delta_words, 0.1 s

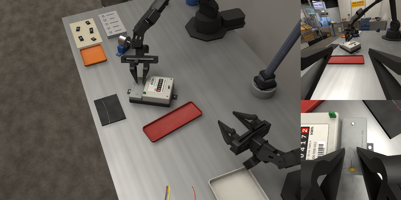R -91 938 902, -3 85 -53, -99 4 12, 22. L 204 798 587, -61 9 79, 79 14 59, 66. Camera 992, -4 76 65, 100 5 0

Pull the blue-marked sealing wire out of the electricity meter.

R right 0 tipaway 0 close 3 L right 0
